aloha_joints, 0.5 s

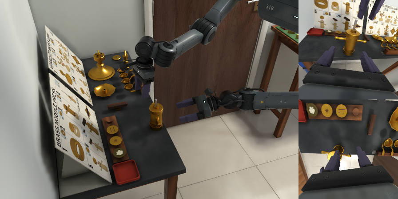R joints 52 -3 -19 49 68 -101 134, 668 -214 974, 12 -3 -99, -11 -99 2, 52. L joints 20 14 -63 83 20 -17 -153, 559 -79 888, 82 -51 -26, -53 -85 0, 80. Torso joints 482. Base. Camera 1206 606 1750, -44 -63 -64, -81 59 -2
[0.353, 0.245, -1.107, 1.455, 0.353, -0.289, -2.670, 0.85, 0.908, -0.046, -0.335, 0.863, 1.178, -1.757, 2.347, 0.55, 0.482, 0.000, 0.000, 0.000]

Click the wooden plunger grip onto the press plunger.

[0.342, 0.374, -1.080, 1.738, 0.334, -0.457, -2.678, 0.85, 0.847, -0.091, 0.192, 0.829, 0.873, -1.192, 2.454, 0.49, 0.482, 0.000, 0.000, 0.000]
